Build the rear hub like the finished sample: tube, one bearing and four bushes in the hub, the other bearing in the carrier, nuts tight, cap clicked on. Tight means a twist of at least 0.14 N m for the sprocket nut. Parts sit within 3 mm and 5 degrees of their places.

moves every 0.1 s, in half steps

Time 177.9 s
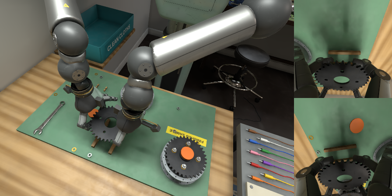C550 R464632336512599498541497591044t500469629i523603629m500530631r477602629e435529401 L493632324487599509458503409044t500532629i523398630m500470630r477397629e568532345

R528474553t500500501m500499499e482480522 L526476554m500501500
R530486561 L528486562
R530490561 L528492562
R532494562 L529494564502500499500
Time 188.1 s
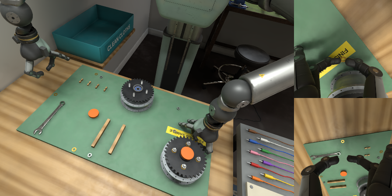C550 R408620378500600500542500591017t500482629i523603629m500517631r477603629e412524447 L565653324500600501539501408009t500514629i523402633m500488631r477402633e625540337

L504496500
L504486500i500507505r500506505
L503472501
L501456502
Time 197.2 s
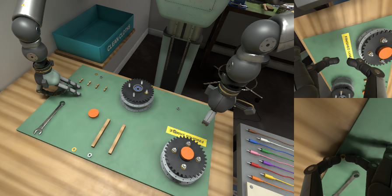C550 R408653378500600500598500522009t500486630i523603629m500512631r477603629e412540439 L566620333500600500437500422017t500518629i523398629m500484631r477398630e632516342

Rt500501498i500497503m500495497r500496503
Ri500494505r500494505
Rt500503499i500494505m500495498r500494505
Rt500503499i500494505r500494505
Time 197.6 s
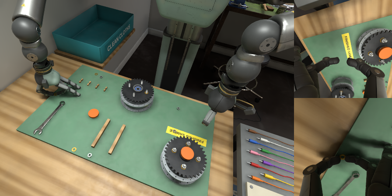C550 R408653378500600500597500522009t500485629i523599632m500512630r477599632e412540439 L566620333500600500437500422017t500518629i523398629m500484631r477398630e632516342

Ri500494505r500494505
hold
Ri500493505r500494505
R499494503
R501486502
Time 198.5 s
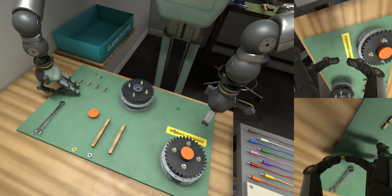C550 R412647378500600500596500528009t500485629i523588640m500512631r477589640e412536441 L566620333500600500437500422017t500518629i523398629m500484631r477398630e632516342

R596474505500462500500i500495502
R601472507500460500500i500497501
R603472506500458500500e510482471
R605472505500458500500i500499501
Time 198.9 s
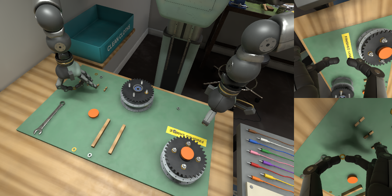C550 R434642379500600500583501556009t500485629i523584642m500512631r477586642e412533439 L566620333500600500437500422017t500518629i523398629m500484631r477398630e632516342

R603472506502460499500
R604474507502460499500
R603472506500458500500
R603472506500458500500e528482439
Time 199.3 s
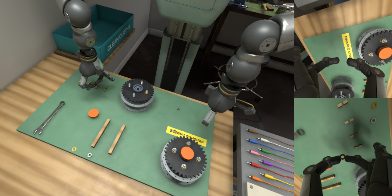C550 R456636380499600500562501578009t500485629i523583643m500512631r477586642e416530430 L566620333500600500437500422017t500518629i523398629m500484631r477398630e632516342

R601474507502460499500e533480435
R601474506502460499500e538482432
R603472506499460498500e545482432
R600474505499460498500
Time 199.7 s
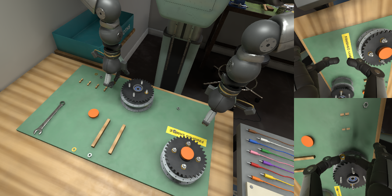C550 R478631380499600500536500593009t500485629i523582643m500512631r477586642e424526415 L566620333500600500437500422017t500518629i523398629m500484631r477398630e632516342

R585478505500466500500
R563486505502474499500
R538496504501484497500
R512508503
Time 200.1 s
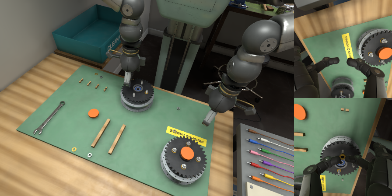C550 R492628381500600500516500599009t500485629i523582643m500512631r477586642e432524405 L567620333500600500437500422017t500518629i523398629m500484631r477398630e632516342

R501508502
hold
hold
hold
hold
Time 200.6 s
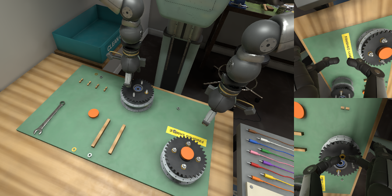C550 R492629381500600500516500599009t500485629i523582643m500512631r477586642e432525405 L566620333500600500437500422017t500518629i523398629m500484631r477398630e632516342

hold
hold
R497500504
hold
hold
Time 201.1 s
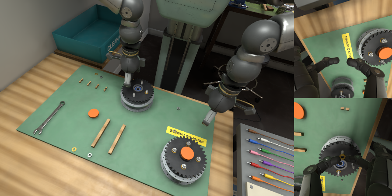C550 R492629381500600500516500599009t500485629i523582643m500512631r477586642e432525406 L566620333500600500437500422017t500518629i523398629m500484631r477398630e632516342

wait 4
R501504502
R501510502
R501510502
R501508502
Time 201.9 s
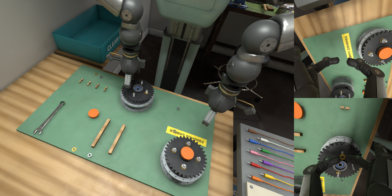C550 R492631381500600500516500599009t500485629i523582643m500512631r477586642e432527405 L566620333500600500437500422017t500518629i523398629m500484631r477398630e632516342

R501506502
R501506502
R501510502
R501514502
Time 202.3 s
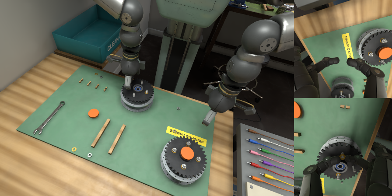C550 R492633381500600500516500599009t500485629i523582643m500512631r477586642e432528405 L566620333500600500437500422017t500518629i523398629m500484631r477398630e632516342

R501514502
R499512503
R499508503
hold
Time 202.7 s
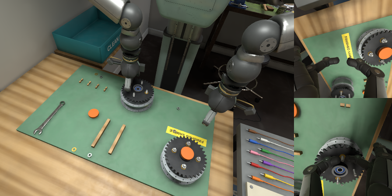C550 R492636381500600500516500599009t500485629i523582643m500512631r477586642e432530404 L566620333500600500437500422017t500518629i523398629m500484631r477398630e632516342

hold
hold
R501496502t500502499m500497498r500503498
Rt500500499m500499500r500501500
Rt500499500m500501500
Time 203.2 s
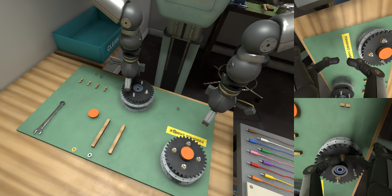C550 R492635381500600500516500599009t500485629i523582643m500512631r477586642e432530404 L566620333500600500437500422017t500518629i523398629m500484631r477398630e632516342

hold
Rt500498500m500502500
Rt500498500i500510494m500503500r500508495
Ri500513491r500510493
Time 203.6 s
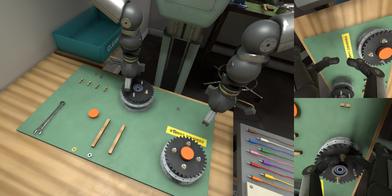C550 R492635381500600500516500599013t500484629i523587641m500514631r477590639e432530404 L566620333500600500437500422017t500518629i523398629m500484631r477398630e632516342

Ri500513491r500509493
R499496503i500511492r500507494
R499484503r500507494
R496470497i500505496r500506495
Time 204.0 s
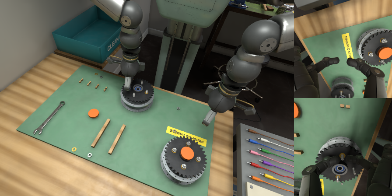C550 R492633381500600500516500599014t500483629i523600631m500515631r477599632e432529404 L566620333500600500437500422017t500518629i523398629m500484631r477398630e632516342

R485464478498496501500e501470506
R472468456500492500500t500498500i500502498m500502500r500502498
R457490434500488500500
R446512422500488500500
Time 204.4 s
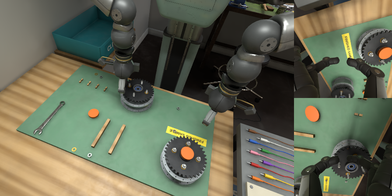C550 R485629370500600500509500600017t500482629i523602629m500517631r477602629e431524406 L566620333500600500437500422017t500518629i523398629m500484631r477398630e632516342

R445522418500488500500
R445522418498486501500
R446524422498486501500e520510477
R445524420498486501500e526510472
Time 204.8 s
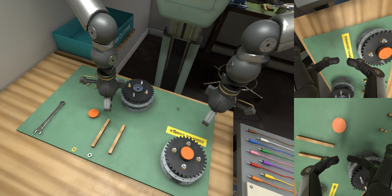C550 R472635352500600501499499600018t500481629i523603629m500517631r477602629e433527403 L566620333500600500437500422017t500518629i523398629m500484631r477398630e632516342

R447520419498486501500e528512471
R445522420498488501500e536516465
R445522418498488501500e540520463
R445522418498486501500
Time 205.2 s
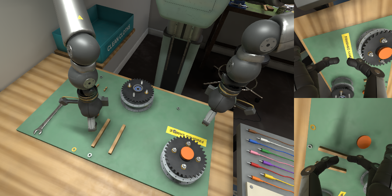C550 R460640334500600501490499599018t500481629i523603629m500517631r477602629e441530396 L566620333500600500437500422017t500518629i523398629m500484631r477398630e632516342

R447522419498486501500
R446522417498488501500
R449522427498488501500e580564450
R457520439498490501500e591572454
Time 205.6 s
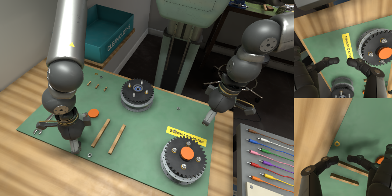C550 R449645317500600501480499598018t500481629i523603629m500517631r477602629e455540386 L566619332500600500437500422017t500518629i523398629m500484631r477398630e632516342

R474522464498494501500e576560470
R490520485e548546485
R497510499
hold
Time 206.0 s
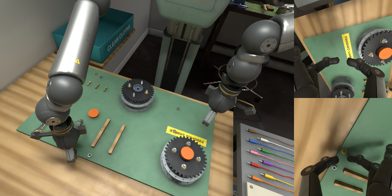C550 R446648313500600500478500598018t500481629i523603629m500517631r477602629e465548382 L566620333500600500437500422017t500518629i523398629m500484631r477398630e632516342

hold
hold
hold
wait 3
R500496509
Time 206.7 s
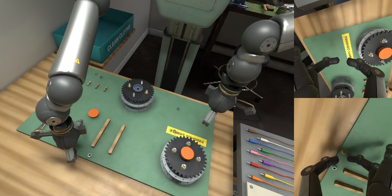C550 R446649313500600500478500598018t500481629i523603629m500517631r477602629e465548382 L566620333500600500437500422017t500518629i523398629m500484631r477398630e632516342

hold
hold
hold
R495510509
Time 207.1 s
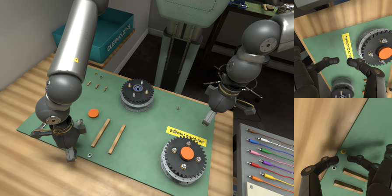C550 R446648313500600500478500598018t500481629i523603629m500517631r477602629e464548383 L566620333500600500437500422017t500518629i523398629m500484631r477398630e632516342

R493522512
R495524512
R497518508
R502510504
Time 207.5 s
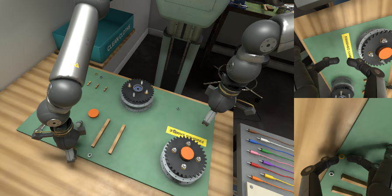C550 R445653314500600500478500598018t500481629i523603629m500517630r477602629e465551383 L566620333500600500437500422017t500518629i523398629m500484631r477398630e632516342

hold
Rt500500501
R501502506t500502501m500499501
Rt500505501m500496501
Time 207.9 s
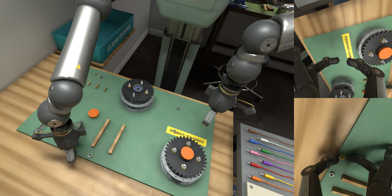C550 R445653314499600500478500598018t500482628i523603629m500517630r477602629e465552383 L566620333500600500437500422017t500518629i523398629m500484631r477398630e632516342

hold
Rm500495500
Rt500503500m500495500
Rt500503500m500495500
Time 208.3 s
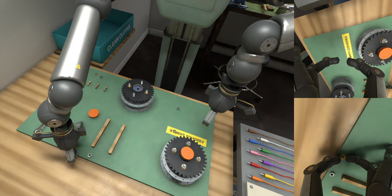C550 R445653314499600500478500598009t500486629i523603629m500513630r477602629e465552383 L566620333500600500437500422017t500518629i523398629m500484631r477398630e632516342

Rt500498500m500500501
Rt500500499i500498502m500497498r500499501
Rt500502498i500494505m500495497r500495504
Rm500496498r500494505
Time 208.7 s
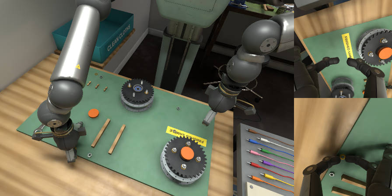C550 R445653314499600500478500598009t500485628i523600631m500512630r477600631e465552383 L566620333500600500437500422017t500518629i523398629m500484631r477398630e632516342

Ri500494505m500495498r500494505
Ri500494505r500494505
hold
R500500504i500494505r500494505
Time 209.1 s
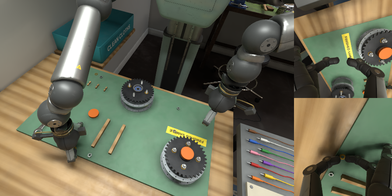C550 R445653314499600501478499598009t500485628i523598633m500512630r477598633e466552383 L566620333500600500437500422017t500518629i523398629m500484631r477398630e632516342

R502494504
R502486504i500494505r500494505
R500472504r500493505
R503460510497496499500
